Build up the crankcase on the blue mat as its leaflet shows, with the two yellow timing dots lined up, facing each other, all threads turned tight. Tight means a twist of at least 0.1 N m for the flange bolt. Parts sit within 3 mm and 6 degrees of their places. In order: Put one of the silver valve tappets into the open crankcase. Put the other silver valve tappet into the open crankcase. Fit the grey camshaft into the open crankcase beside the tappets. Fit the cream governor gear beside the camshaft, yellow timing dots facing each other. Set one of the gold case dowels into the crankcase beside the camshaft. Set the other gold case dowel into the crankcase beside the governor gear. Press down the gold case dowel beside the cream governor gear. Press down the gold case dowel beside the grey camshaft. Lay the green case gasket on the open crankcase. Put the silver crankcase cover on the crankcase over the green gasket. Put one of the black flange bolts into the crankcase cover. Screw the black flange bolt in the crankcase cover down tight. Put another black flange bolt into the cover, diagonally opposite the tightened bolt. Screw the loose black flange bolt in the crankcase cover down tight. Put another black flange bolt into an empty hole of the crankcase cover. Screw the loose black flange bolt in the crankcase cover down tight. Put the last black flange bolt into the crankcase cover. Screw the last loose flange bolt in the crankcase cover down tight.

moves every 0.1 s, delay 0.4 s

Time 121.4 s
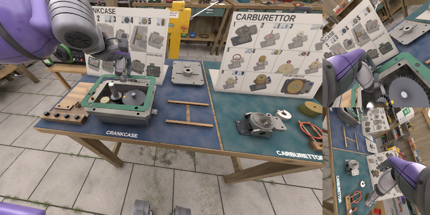C551 R604527276536591523446500584096t515488623i521606624m504606625r487607622e598486173 L469562336500600501487501401003t518467606i518441607m506457569r490463562e396511281

L500508500500500501500
L500508500
L500507500
hold
L500501500
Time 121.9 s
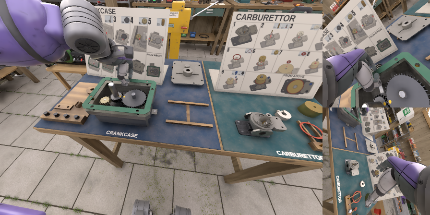C551 R604527276536591523446500584096t515488623i521606624m504606625r487607622e598486173 L469566336496600498487497401003t518467606i518441607m506457569r490463562e398511283

L500500500
hold
Li500502499r500501501
Lt500500499i500501500
Lt500501500i500499500r500499500
Lt500502500i500498500r500499499
Lt500502500i500497500
Lt500503500i500497500
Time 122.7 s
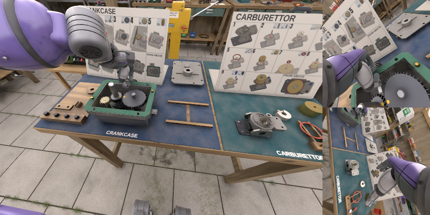C551 R604527276536591523446500584096t515488623i521606624m504606625r487607622e598486173 L469569336496600498487498401003t518467606i518441607m506457569r490463562e398513284

Lt499506500i499493500m500500501r500500501
Lt499506501i499493501m500500503r500499502
Lm500500504r500498503
Li499497500m500500504r500498503
hold
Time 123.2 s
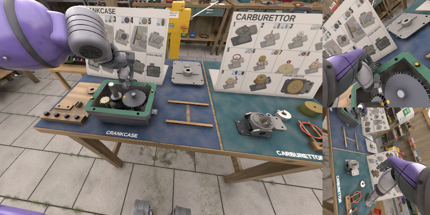C551 R604527276536591523446500584096t515488623i521606624m504606625r487607622e598486173 L469569336496600498487497401007t518470606i518439607m506456569r490462562e398513284

hold
Lm500500501
hold
hold
L500490500e500492498
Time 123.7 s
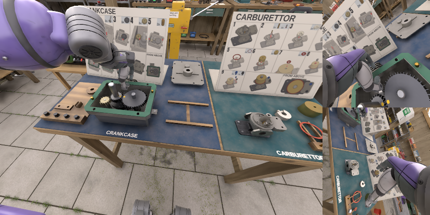C551 R604527276536591523446500584096t515488623i521606624m504606625r487607622e598486173 L469569336496600498487498401017t517476606i517431607m506457574r490460566e398513284

L500479500
L500465500
L500456500499500500500
L500445501
L501438501e506485500
L503436502e511487505
L508438505500500500500
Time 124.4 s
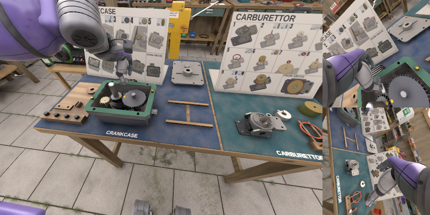C551 R604527276536591523446500584096t515488623i521606624m504606625r487607622e598486173 L469560336496600498487498401017t517476606i517431607m506457574r490460566e398509282

L521447512
L535457520
L548474526501500499500
L554490530
L555501532501500499500e555492520
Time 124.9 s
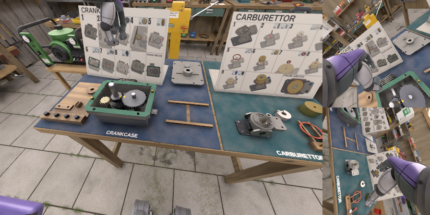C551 R604527276536591523446500584096t515488623i521606624m504606625r487607622e598486173 L471529337496600498487497401017t517476606i517431607m506457574r490460566e403500283

L556505533501500499500
L557506533
L556507532502500498500
L554510531
L552515531
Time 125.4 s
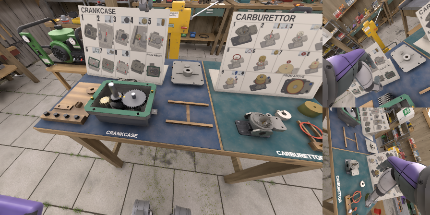C551 R604527276536591523446500584096t515488623i521606624m504606625r487607622e598486173 L495516351497600497487497401017t517476606i517431607m506457574r490460566e429491294

L546528527502500499500
L539542522
L525553516502499499500e523526503
L513561510
L503560505
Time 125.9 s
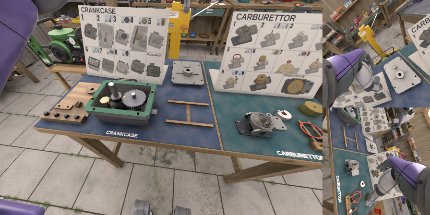C551 R604527276536591523446500584096t515488623i521606624m504606625r487607622e598486173 L524521367499600498487498401017t517476606i517431607m506457574r490460566e464495299

L501556502
L500545500
L500537500
L500526500
L500519500
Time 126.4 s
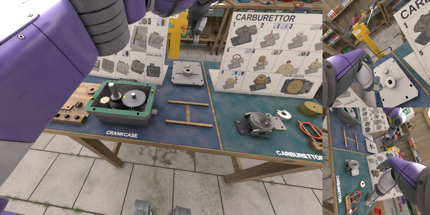C551 R604527276536591523446500584096t515488623i521606624m504606625r487607622e598486173 L536548374500600499487499401017t517476606i517431607m506457574r490460566e475509302

L499514500
L500511500
hold
L500501500
hold
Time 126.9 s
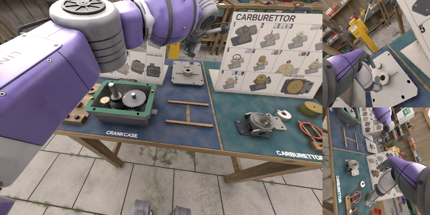C551 R604527276536591523446500584096t515488623i521606624m504606625r487607622e598486173 L536566374500600500487500401017t517476606i517431607m506457574r490460566e472518304

L500500500
hold
Lt500501503i500497505m500500503
Lt501510512i500486514m499496520
Lt501523517i501473517m498480540
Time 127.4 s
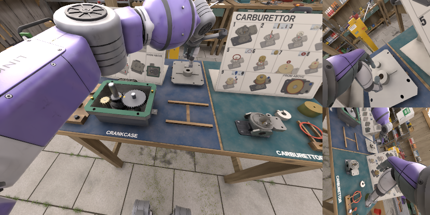C551 R604527276536591523446500584096t515488623i521606624m504606625r487607622e598486173 L536569374500600500487500401017t517476606i517431607m506457574r490460566e472519304

Lt500532513i506469511m499450545
Lt499527505i505481504m501448531
Lt497515500i506491500m502456512
Lt498506499i503497499m501478501
hold
hold
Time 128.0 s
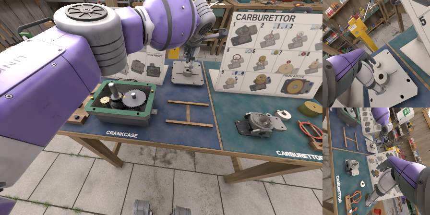C551 R604527276536591523446500584096t515488623i521606624m504606625r487607622e598486173 L536569374500600500487500401074t518502624i520400625m504427621r490460566e472519304

Lt500498501i500501500m500502500
Lt500493501i500506500m500508500
Lt500488501i500509499m500512500
Lt500486501i500507499m500512500
Li500508499m500512500
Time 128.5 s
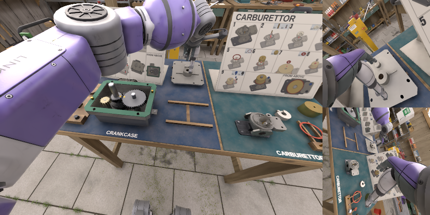C551 R604527276536591523446500584096t515488623i521606624m504606625r487607622e598486173 L536569374500600500487500401096t515512623i524398625m506394625r490460566e472519304

Lm500505500
Lt500497498i500505500m500505500
Lt500502500
Lt500495500i500505500m500506499r500499499
Lt500498500i500501500m501501500r500500501
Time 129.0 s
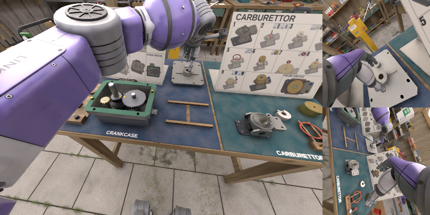C551 R604527276536591523446500584096t515488623i521606624m504606625r487607622e598486173 L536569374500600500487500401071t515496626i523410625m506410625r490460566e472519304

Lt500494500i500503500m500502500r500499500
Lt500499500i500498500m500498501r500500501
L500501500
L500506500
L500513500
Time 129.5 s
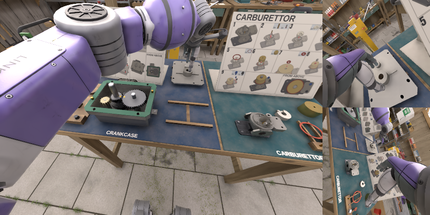C551 R604527276536591523446500584096t515488623i521606624m504606625r487607622e598486173 L536569374500600500487500401062t515493625i523415625m506415625r490460566e472519304

L500517500500501500500
L500517500
L500514500
L500512500
L500508500
L500505500
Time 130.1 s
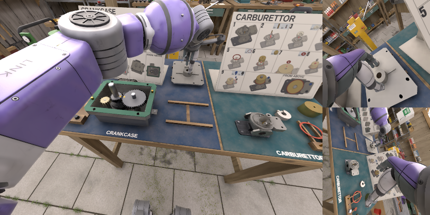C551 R604527276536591523446500584096t515488623i521606624m504606625r487607622e598486173 L536572374500600500487500401063t515492625i523414625m506414626r490460566e472522305

L500503500
hold
hold
Lt500499500i500502500m500502500
Lt500497500i500505500m500505500
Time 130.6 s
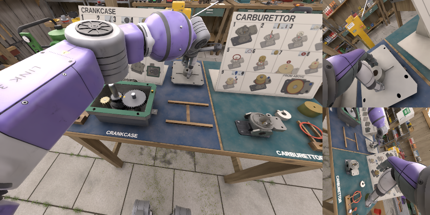C551 R604527276536591523446500584096t515488623i521606624m504606625r487607622e598486173 L536579374500600500487500401063t515492625i523414625m506414626r490460566e472525305

L500500501
Lt500497500i500505500m500505500
Lt500497500i500505500m500505500
Lt500497500i500505500m500505500
Lt500496500i500505500m500506500
Li500505500m500506500
Lt499496500i500505500m500506500
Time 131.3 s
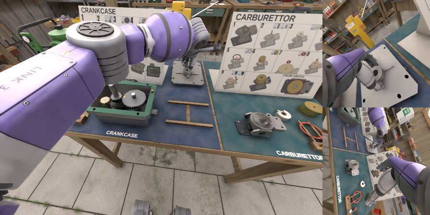C551 R604527276536591523446500584096t515488623i521606624m504606625r487607622e598486173 L536579374500600500487500401056t515489625i523419625m506419626r490460566e472525305

Lt499495499i500505500m500501499
Li500499500
Lt501489498i500505499m500507498r500500499
Lt502476495i499512497m500514496r500500497
Lt503465490i498519495m500520493
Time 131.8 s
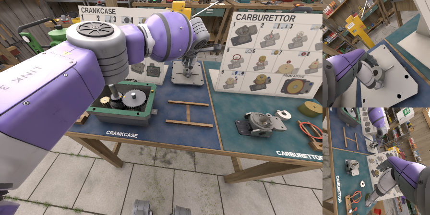C551 R604527276536591523446500584096t515488623i521606624m504606625r487607622e598486173 L536579374500600500487500401045t516485625i523425625m506425626r490460566e472525305

Lt503466490r500500497
Lt503465489i498518495m499520493r500500497
hold
Lt502468491i498517496m499518494r500500497
Lt501476494i499513497m500515496r500499497
hold
Lr500499497
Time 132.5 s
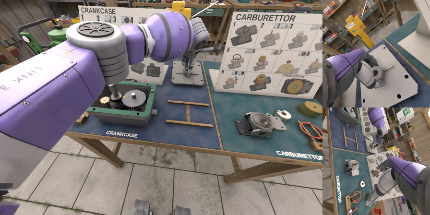C551 R604527276536591523446500584096t515488623i521606624m504606625r487607622e598486173 L536579374500600500487500401039t516482624i524428625m506427625r490460563e472525305

Li498513497r500503503
Lr500503503
hold
Lr500503503
hold
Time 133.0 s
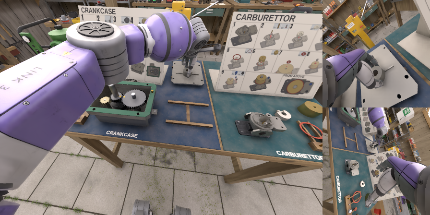C551 R604527276536591523446500584096t515488623i521606624m504606625r487607622e598486173 L536579374500600500487500401039t516482624i524428625m506427626r490459557e472525305

Lr500503503
Lr501503503
hold
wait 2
L500490498
L499479496
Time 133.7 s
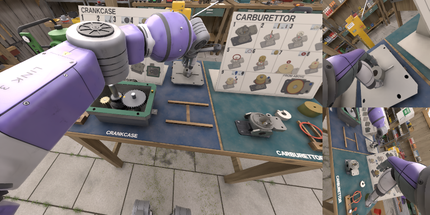C551 R604527276536591523446500584096t515488623i521606624m504606625r487607622e598486173 L536579374500600500487500401039t516482624i524428625m506427626r490466565e472525305

L497465488500501500500
L495460477501503500500
L492460464501505500500
L489466454500507500500e461473500
L487469449500508500500e461476498
L485472449500510500500e463480496
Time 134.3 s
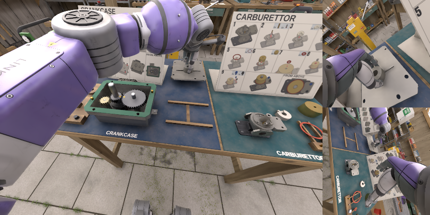C551 R604527276535591523446500584096t515488623i521606624m504606625r487607622e598486172 L535570370500600499485499401040t515482624i524428625m506427626r491467566e469521305

L480474451500514500500e459484494
L473476454499519500500e452487491
L467479460499523500500
L464484467499525500500
L463488474500527500500
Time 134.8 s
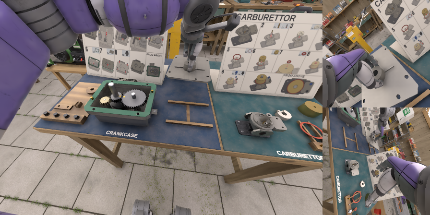C551 R604527276535591523446500584096t515488623i521606624m504606625r487607622e598486172 L529554346500600501471501404040t515482624i524428625m506427626r491467566e449509305

L463490479500527500500
L463491481500527500500
L463491482500527500500
L462492483499526500500e464510478
L460493485499526499500e467511477
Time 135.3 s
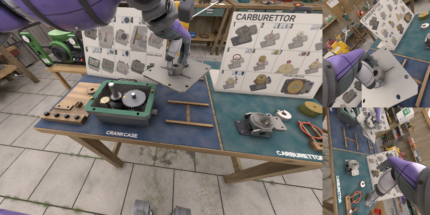C551 R604527276535591523446500584096t515488623i521606624m504606625r487607622e598486172 L511546328500600500433500425040t515482624i524428625m506427626r491467566e423508299

L456494488500527499500e469512476
L454495491500526500500
L452496496500525500500
L451498500499523499500
L456499502499520499500
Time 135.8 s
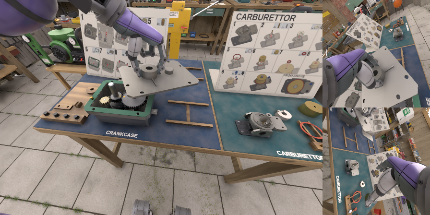C551 R604527276535591523446500584096t515488623i521606624m504606625r487607622e598486172 L490543319499600500406499465040t515482624i524428625m506427626r491467566e402514288

L464500502499516500500
L477504502500511500500
L485508502500506500500
L493509501500503500500
L498507500e498499498
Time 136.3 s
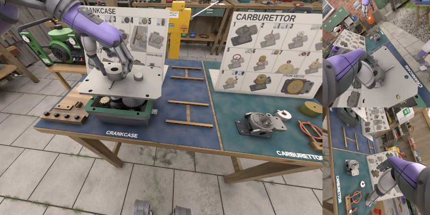C551 R604527276536591523446500584096t515488623i521606624m504606625r487607622e598486172 L466543318499600500400499505039t515482624i524428625m506427626r491467566e392521278

L501503500500500499500
hold
hold
hold
L500498500500500499500
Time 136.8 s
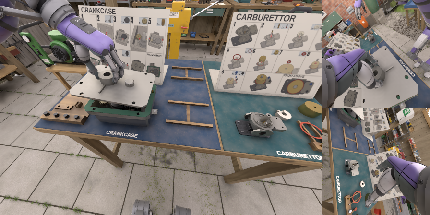C551 R604527276536591523446500584096t515488623i521606624m504606625r487607622e598486172 L461548318499600500401499514039t515482624i524428625m506427626r491467566e390522276

L499498500500500498500
L499498500500500497500
L500498499500499497500
L500498499
L500498499500500498500
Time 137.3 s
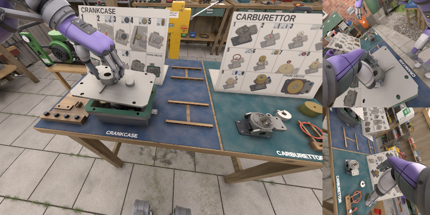C551 R604527276536591523446500584096t515488623i521606624m504606625r487607622e598486172 L461548318500600500401500513039t515482624i524428625m506427626r491467566e389522275

L499499500500500497500
hold
L499498500501500498500
L500498499501500498500
L500498499500500497500
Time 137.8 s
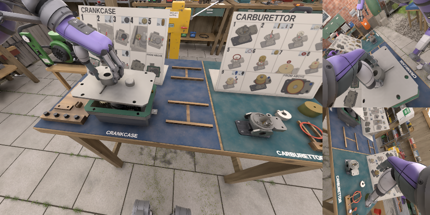C551 R604527276536591523446500584096t515488623i521606624m504606625r487607622e598486172 L461548318504600500401504513039t515482624i524428625m506427626r491467566e388523274

L500499500
L500503500500500497500
L500509500
L499513499500499498500
L499514499
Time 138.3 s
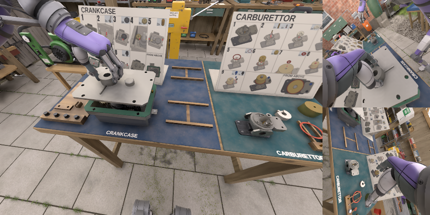C551 R604527276536591523446500584096t515488623i521606624m504606625r487607622e598486172 L461548318507600501401507513039t515482624i524428625m506427626r491467566e387524273

L500511500
L500508500
L500503500
hold
L500498499
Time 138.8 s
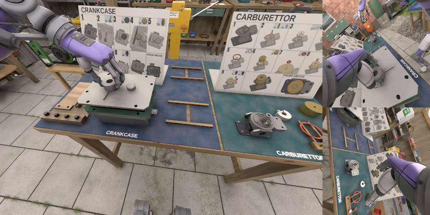C551 R604527276536591523446500584096t515488623i521606624m504606625r487607622e598486172 L461554318509600501401509512039t515482624i524428625m506427626r491467566e386526271

hold
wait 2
L500499500501500500500
L501501500
L501503499501501499500
L500504499
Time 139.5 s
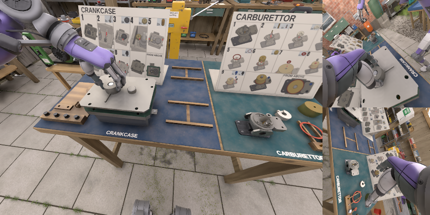C551 R604527276536591523446500584096t515488623i521606624m504606625r487607622e598486172 L461556318509600501401509512039t515482624i524428625m506427626r491467566e386527270

L500504500
L500504500
L500503500
L500503500
L500502500
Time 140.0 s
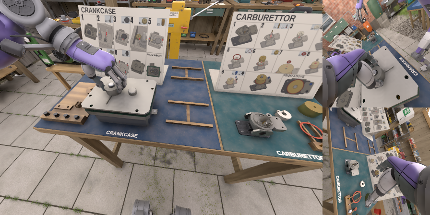C551 R604527276536591523446500584096t515488623i521606624m504606625r487607622e598486172 L461559318510600502401509513039t515482624i524428625m506427626r491467566e385527270

hold
L500501500
hold
hold
L500499500
L500497500
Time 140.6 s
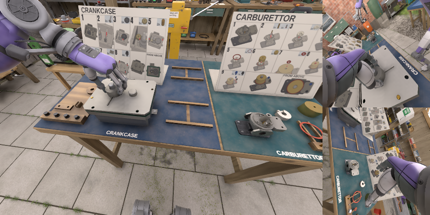C551 R604527276536591523446500584096t515488623i521606624m504606625r487607622e598486173 L461560318510599502401510513039t515483624i524428625m506427626r491467566e385528270

L500496500
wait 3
L500498499500500500500
hold
L500497500
L500495500500500500500
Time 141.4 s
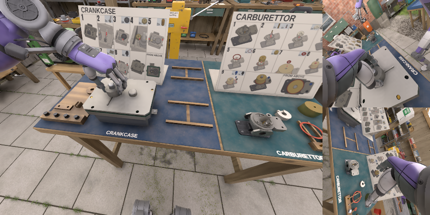C551 R604527276536591523446500584096t515488623i521606624m504606625r487607622e598486172 L461560318510600502401509513040t515482624i524428625m506427626r491467566e385528270

L500494500
L501495499500500500500
L501496499
hold
L500498500500500500500
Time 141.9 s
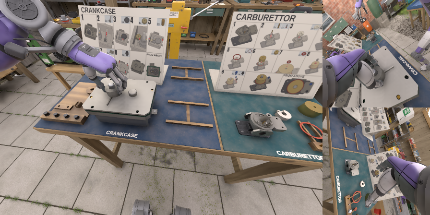C551 R604527276536591523446500584096t515488623i521606624m504606625r487607622e598486172 L461560318509600502401509513040t515482624i524428625m505427626r491467566e385528270

L500499500
L500500500
L500500500
hold
L500499500
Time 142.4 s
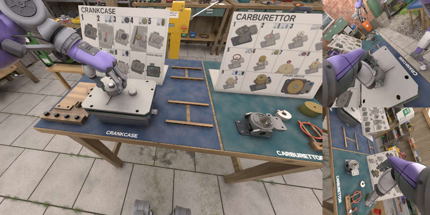C551 R604527276536591523446500584096t515488623i521606624m504606625r487607622e598486172 L461559318508600502401508513040t515482624i524428625m506427626r491467566e386527270

L500500499
L500501499
L500501500
L500501500
L500501500
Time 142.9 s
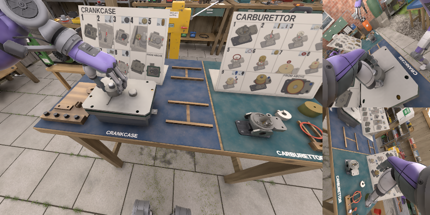C551 R604527276536591523446500584096t515488623i521606624m504606625r487607622e598486172 L461560318508600502401508513040t515482624i524428625m505427626r491467566e386528270

hold
hold
L500501499t501481496i499509498m500511496r500501501
Lt500494499i500503499m500504499r500500501
Lt500501500i500499500m500499500r500500499
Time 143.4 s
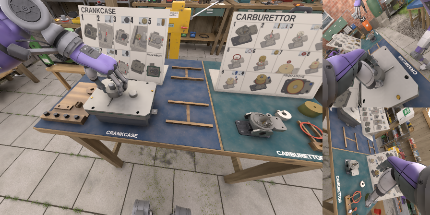C551 R604527276536591523446500584096t515488623i521606624m504606625r487607622e598486172 L461561318508600502401508513040t515482624i524428625m505427626r491467566e386528270

Lt500501500r500499499
Lt500501500i500498500m500498500
Lt500502500i500497500m500498500
Lt500505500i500494500m500493500r500499500
Lt500507500i500492500m500491499r499497501
Lm501493499r499495501
Lm501497499
Lr500497500
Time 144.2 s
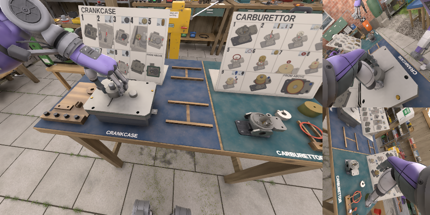C551 R604527276536591523446500584096t515488623i521606624m504606625r487607622e598486173 L461561318508600502401508513046t515486624i524425625m505424626r491466565e385528270

hold
Lr500499500
Lt500500501
Lt500499500
hold
L500499501
L500492500t500499500
L500484500t500498500
L500479500e501491502
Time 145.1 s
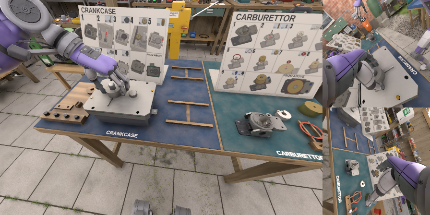C551 R604527276536591523446500584096t515488623i521606624m504606625r487607622e598486173 L461561318508600502401508513059t515491625i524418625m506417625r490460566e385528270

L500478500
L500481500
L501485500
L501489500
L500492500
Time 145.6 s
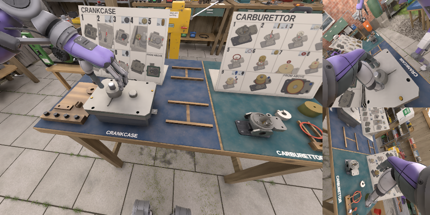C551 R604527276536591523446500584096t515488623i521606624m504606625r487607622e598486173 L461554318508600502401508513057t515490624i524418625m506417625r490460566e386526271

hold
hold
hold
Lt500501500i500498500m500501500
Lt500505501i498493501m499511497
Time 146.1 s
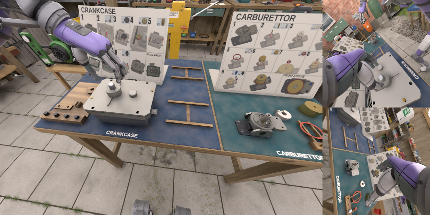C551 R604527276536591523446500584096t515488623i521606624m504606625r487607622e598486173 L461548318508600502401508513057t515489624i524418625m506417625r490460566e387524272

Lt500513501i495485501m498527482
Lt500519499i493480499m499537459
Lt500518498i493484498m501527455
hold
Lm501502487
Lm500501496
hold
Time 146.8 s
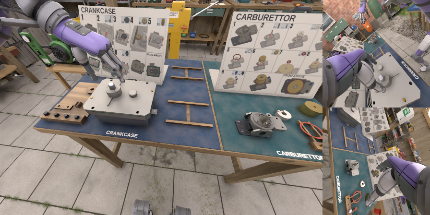C551 R604527276536591523446500584096t515488623i521606624m504606625r487607622e598486173 L461548318508600502401508513062t515501625i520403626m505444607r490460566e387524272

hold
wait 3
B498503500
B495508500
B491514500
L498499500500499500500 B488521500
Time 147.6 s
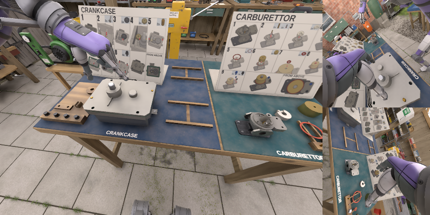C551 R604527276536591523446500584096t515488623i521606624m504606625r487607622e598486173 L461548318508600502401508513071t515512623i515396624m506457575r490460566e387524272

B484527501
L499500500500500500500 B482531501
B480534501
L499500499 B479535500
B480534500
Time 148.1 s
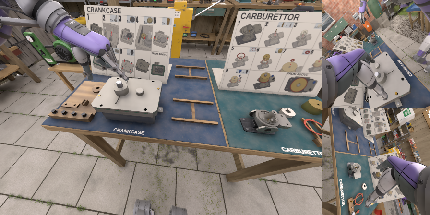C551 R604527276535591523446500584096t515488623i521606624m504606625r487607622e599486173 L461548318508600502401508512071t515512623i515396624m506457575r490460566e388524272

B481532500
B483528501
B486524501
B489518500
B493511500
